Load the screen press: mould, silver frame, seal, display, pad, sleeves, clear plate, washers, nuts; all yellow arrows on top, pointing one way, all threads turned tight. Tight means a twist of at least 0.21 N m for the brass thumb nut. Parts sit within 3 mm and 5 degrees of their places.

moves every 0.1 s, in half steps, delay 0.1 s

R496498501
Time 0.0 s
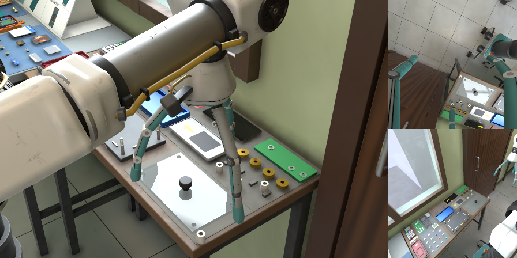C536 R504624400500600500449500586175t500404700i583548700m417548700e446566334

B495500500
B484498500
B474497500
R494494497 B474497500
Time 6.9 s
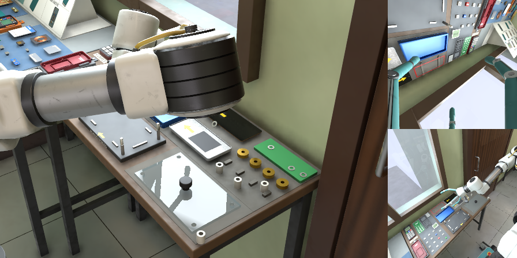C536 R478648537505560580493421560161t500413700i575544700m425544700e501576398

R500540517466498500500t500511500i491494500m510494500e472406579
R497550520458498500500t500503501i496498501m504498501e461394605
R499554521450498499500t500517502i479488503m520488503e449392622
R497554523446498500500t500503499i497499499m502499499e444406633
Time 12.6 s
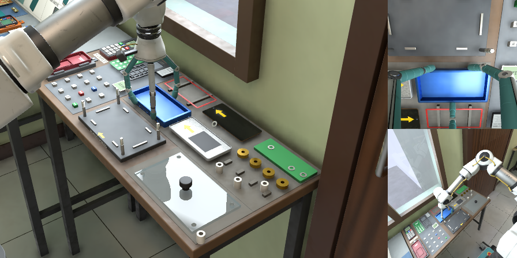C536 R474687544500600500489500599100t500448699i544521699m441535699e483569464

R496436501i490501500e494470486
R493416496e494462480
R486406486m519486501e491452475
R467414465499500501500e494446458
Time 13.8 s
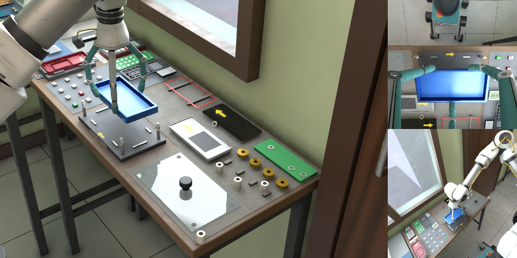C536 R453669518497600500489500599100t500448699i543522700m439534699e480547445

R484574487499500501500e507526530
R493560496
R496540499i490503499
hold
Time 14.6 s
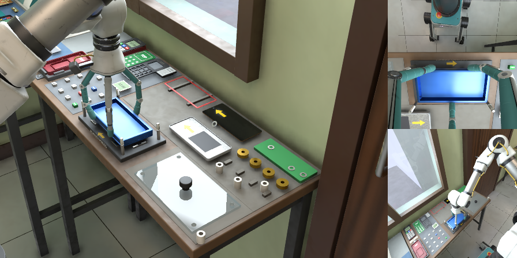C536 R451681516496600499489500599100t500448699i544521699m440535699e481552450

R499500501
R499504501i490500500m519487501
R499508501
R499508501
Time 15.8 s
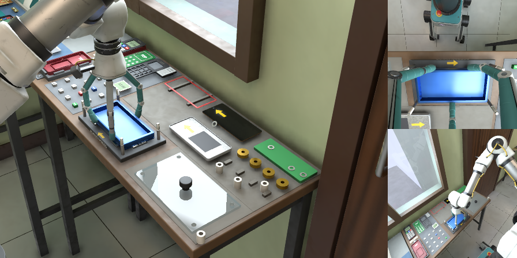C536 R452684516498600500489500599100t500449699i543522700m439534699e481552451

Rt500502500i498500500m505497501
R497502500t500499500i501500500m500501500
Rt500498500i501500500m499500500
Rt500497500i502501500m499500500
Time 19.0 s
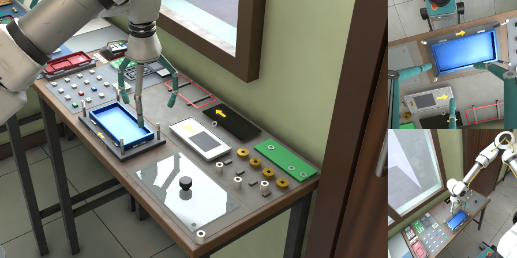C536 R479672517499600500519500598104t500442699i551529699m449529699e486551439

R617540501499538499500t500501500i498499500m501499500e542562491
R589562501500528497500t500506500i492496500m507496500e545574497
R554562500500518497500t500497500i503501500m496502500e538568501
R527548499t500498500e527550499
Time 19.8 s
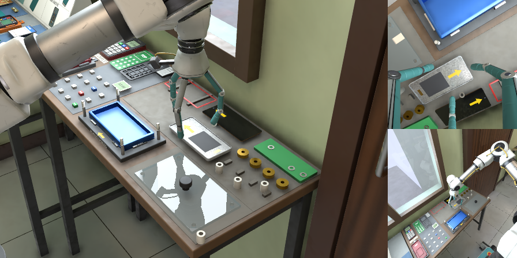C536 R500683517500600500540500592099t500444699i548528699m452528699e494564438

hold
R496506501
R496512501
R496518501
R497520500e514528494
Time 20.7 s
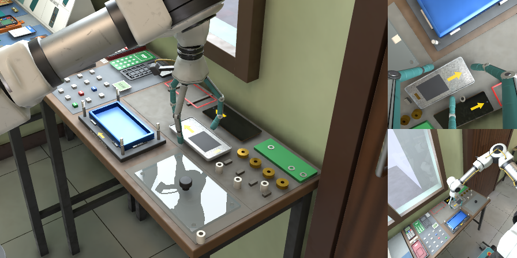C536 R500687517500600500540500592099t500444699i548528699m452528699e496569437

hold
Rt500503500i497499500m503499500
Rt500505500i495498500m505498500
Rt500505500
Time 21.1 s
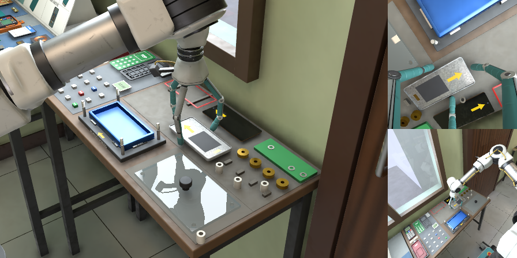C536 R500688517500600500540500592094t500447699i546527699m454527699e497570437

Rt500505500i496497500m504497500
Rt500505500i496497500m504497500
Rt500505500i496497500m504497500
Rt500501500i499500500m501500500
Rt500505500i494496500m506496500
Rt500507499i490494499m510494499
hold
Rt500508499
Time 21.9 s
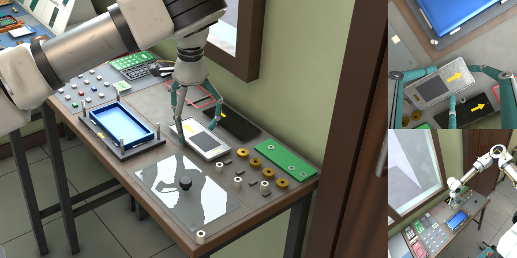C536 R500688517500600500540500592082t500452699i541524700m459524700e497570437

Rm509494499
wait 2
R497492500
R497482500
R497460500
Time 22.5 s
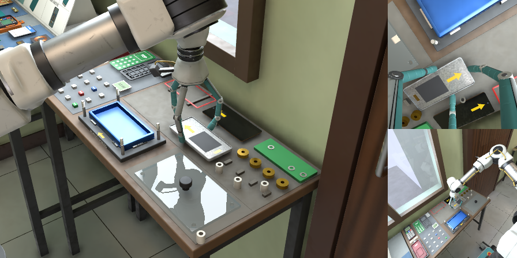C536 R500687517500600500540500592082t500453699i541523699m459524700e497569437

R496438501
R490418501
R479412504e486460483
R453418510503500500500e480454492
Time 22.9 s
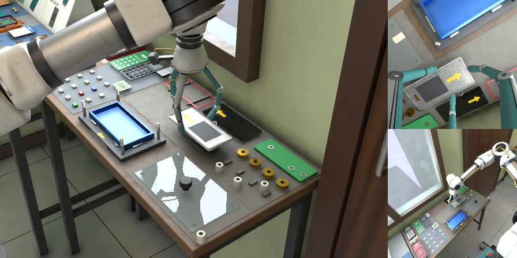C536 R499676517500600500540500592082t500453699i541523699m459524700e495564434

R424432517506500500500i492496499m509492499
R393452523507500499500
R371470527508500497500
R360484530510500499500e468462533
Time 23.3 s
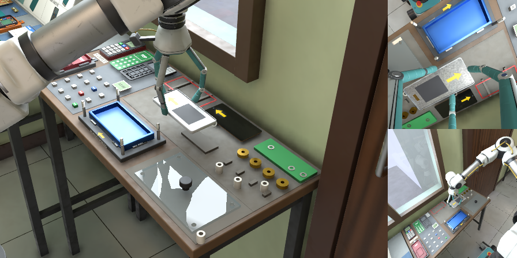C536 R485668521501600504540496591082t500453699i540524699m458524700e491557435

R356490532510500499500
R357494530510502499500
R363498527510502499500
R383508524510500499500
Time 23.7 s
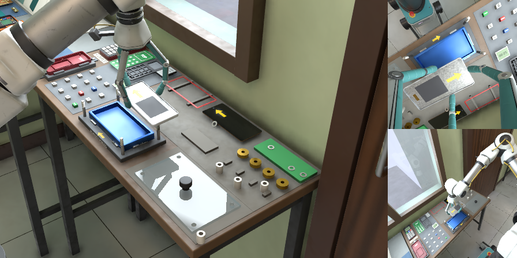C536 R462667526503600509541490591082t500453699i540524699m458524700e484551442

R408522519508500500500e472488543
R441542511
R467556504
R487552501
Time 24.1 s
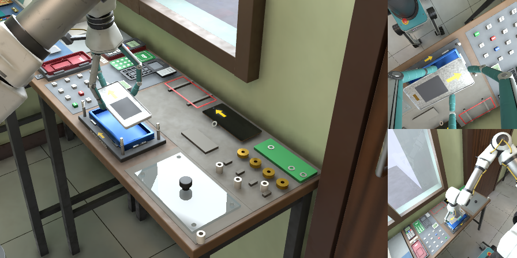C536 R451672529503599513541487590082t500453699i540524699m458524700e481550449

R494540500
hold
hold
R497502500
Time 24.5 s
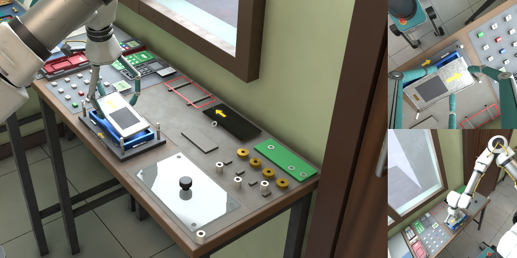C536 R450677529502599513541487590082t500453699i540524699m458524700e481552451

hold
hold
hold
R497502500
R496506501499500499500i494495500m509493499
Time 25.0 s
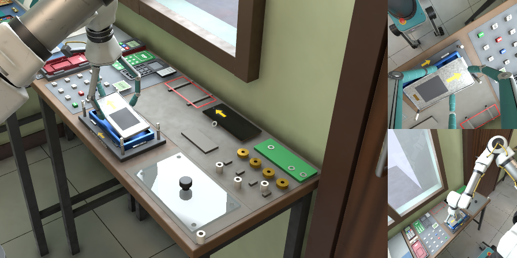C536 R450678529502599513541487590082t500453699i540524699m458524700e481552451

R496510501
R497510503499498496500
R496508499
R494502497
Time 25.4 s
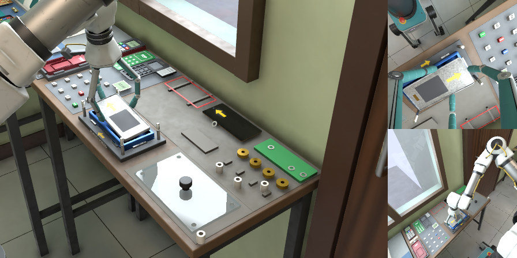C536 R450679529504599513540487591082t500453699i540523700m458524700e481553453

R491500494
R491498494499500501500
R496502499493500507500
R501504501490500513500
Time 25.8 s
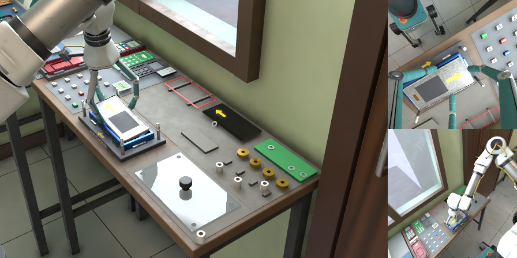C536 R449680528503599512540488591082t500453699i540523700m458524700e481553453

R504506501490498513500
R504506499493498510500
R503504497
R504502499497500503500t500505500i495497499m507494499
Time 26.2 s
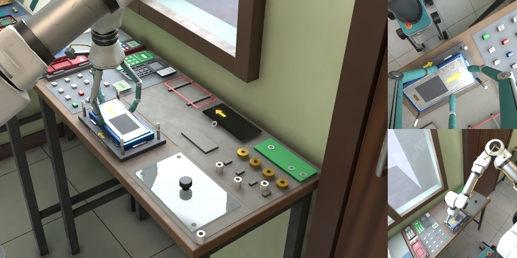C536 R450681527497600507540495592082t500453699i540523700m458524700e484557453

Rt500502500i498499500m502498500
Rt500499500i501500500m499500500
Rt500499500i501500500m499501500
Rt500498500i502501500m498501500
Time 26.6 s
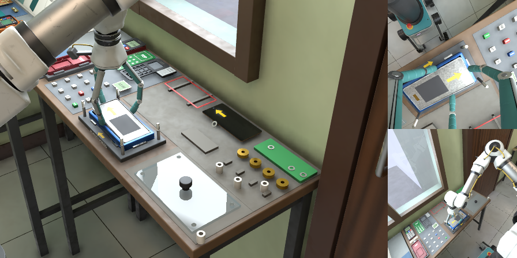C536 R451681527496600507540496592085t500451699i542524700m457525700e485558453

Rt500498500i502501500m498501500
Rt500494500i505503500m494503500
Ri505503500m493503500
hold
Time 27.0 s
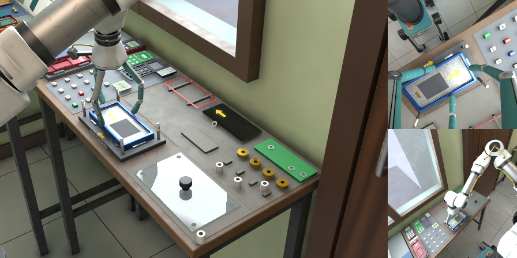C536 R451681527496600506540496592096t500446699i546527700m452527700e485558452

Rm499500500
Rm501500500
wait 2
R499488501
R500476503500496500500e501494490
R507466507500484500500e501492487
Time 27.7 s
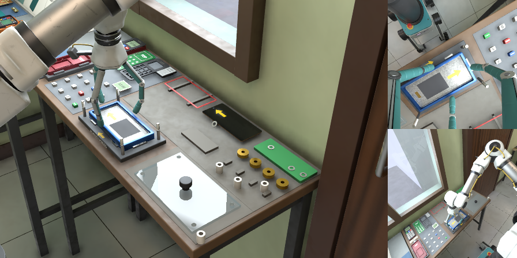C536 R451680527496600507539496592098t500445699i548527700m451528700e485558452

R514464514500468497500t500503500i498499500m502499500
R526476523501448496500t500509500i493496500m507496500
R534490531500432494500t500512500i490494500m510494500
R540504534500420494500t500512492i490494495m510494498
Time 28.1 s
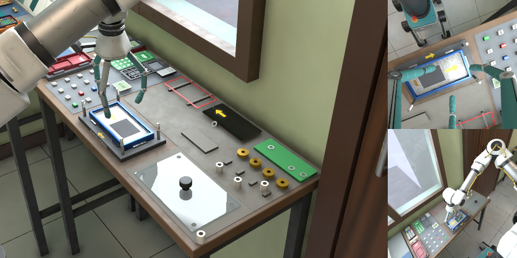C536 R455676530496600506516495599083t500453699i542524700m457524700e486559451

R544508538501416493500t500512480i489494483m510494486e521550513
R545510537501414493500t500512470i489494472m510494476e518548513
R545510537501412493500t500511477i491495474m510494472e514546517
R545512537500412494500t500511489i492496485m509495482e513548518
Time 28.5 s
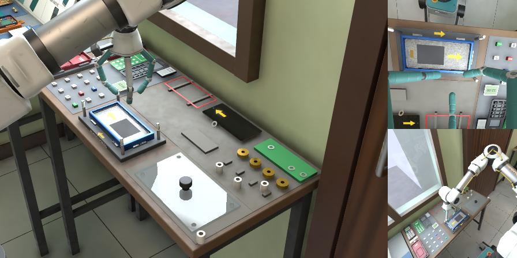C536 R462678536497600505470495595048t500470670i526515672m473515676e489567453

R544512538500412494500t500510498i492495495m509495492
R543512537500412494500t500510500i491495499m508496498
R544510538500414494500t500505500i496497500m505497500e509544517
R544510538501420496500t500503500i496498500m505497500e504542521
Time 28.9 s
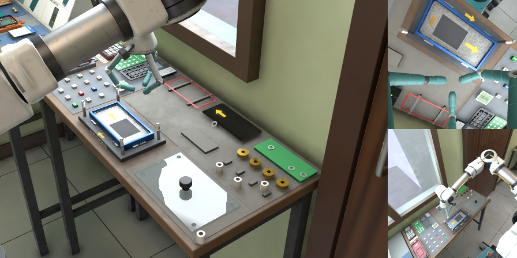C536 R470680542497600503429496570025t500482668i516509667m483510668e491574456

R545510537501428496500t500502499i498499499m502499499
R545512537499448496500t500505497i495497497m505497497
R545510537499466496500t500501500i499499500m501499500
R544510538t500499501i500500501
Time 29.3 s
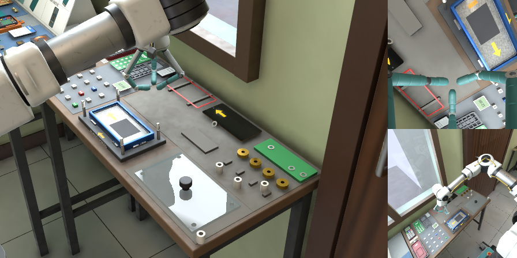C536 R478682548498600502410497543016t500486666i513507666m487507666e491580460

R543510537
R545510537499498499500e486524531
R544510535e485528535
R543510537497500497500e480526537
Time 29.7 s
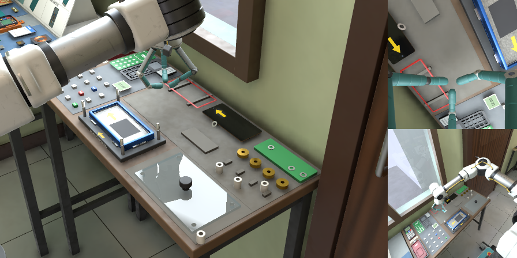C536 R485684554498600501408498540019t500484667i514508667m486508667e489584464

R541512535
R537526531
R531536525500500497500
R520540517
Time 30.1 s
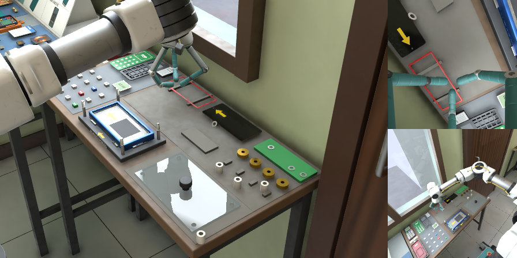C536 R492688559499600500408499540019t500484667i514508667m486508667e486590470

R510536510
R501524504
hold
hold
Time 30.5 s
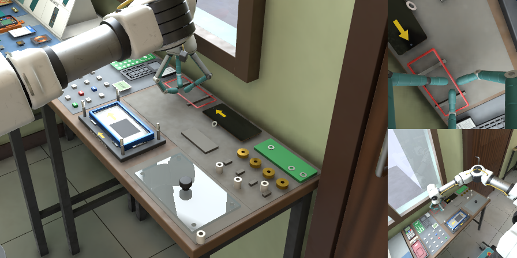C536 R493692560500600500408500540019t500484667i514508667m486508667e486593471

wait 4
R499498499
hold
hold
hold
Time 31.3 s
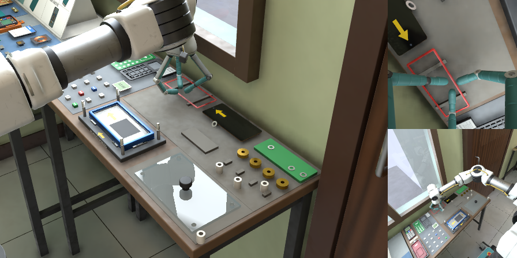C536 R493693560500600500408500540019t500484667i514508667m486508667e486594471

R497504500
R499508499
R499512499
R499514499500498500500
R499512499
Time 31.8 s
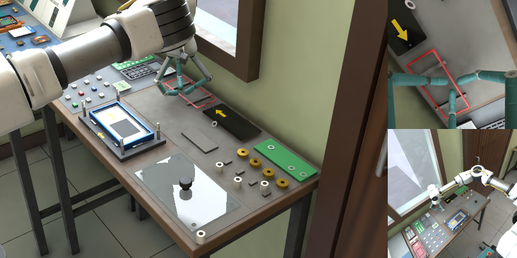C536 R493694560500600500408500540019t500484667i514508667m486508667e486595471

R497512500
hold
hold
hold
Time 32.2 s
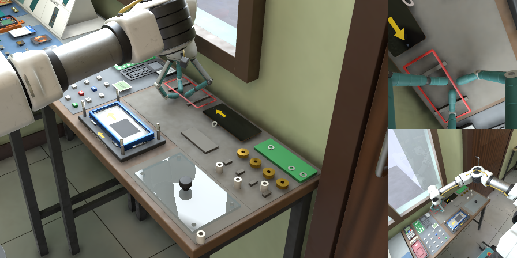C536 R493696559500600500408500539019t500484667i514508667m486508667e486596471

Rt500503500i498499500m503499500
Rt500505500i496498500m504498500
Rm504498500
Rt500505500i496498500m504498500
Rt500505500i496498500m504498500
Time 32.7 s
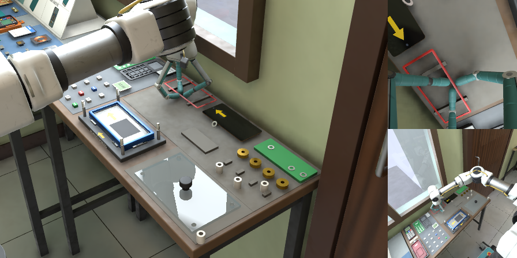C536 R493696560500600500408500539010t500489667i510506667m490506667e486596471

Rt500505500i496498500m504498500
Rt500505500i500500501m504497500
Rt500505500i501500500m504498500
Rm505498500
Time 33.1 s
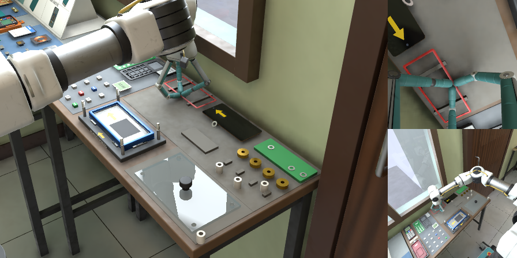C536 R493696560500600500408500539002t500495668i509505668m494503668e486596471

Rt500500499i498498499m501499499
hold
R497496500t500501499i496498499m502499498
R497492500e496494504
R497486500
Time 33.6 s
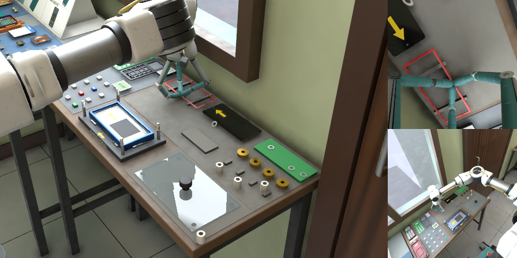C536 R493696560500600500408500539001t500495667i508504668m494503668e486596471

R497480500
hold
hold
hold
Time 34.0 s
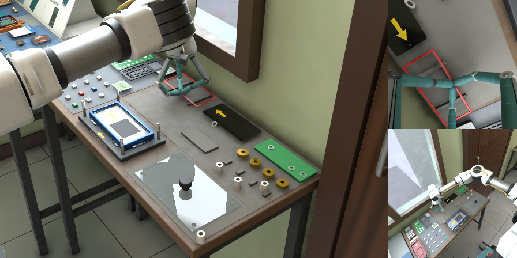C536 R493694559500600500408500539001t500495668i508505668m494503668e486594471

hold
R497488500
R493478496
R480460483499500501500
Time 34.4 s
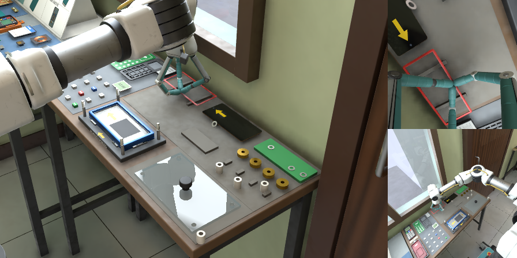C536 R493692559500600500408500539001t500495668i508505668m494503668e486593471

R463448466497500503500
R442444445494500506500e518450459
R425450425493500507500e522448449
R411454414493500510500e522446443
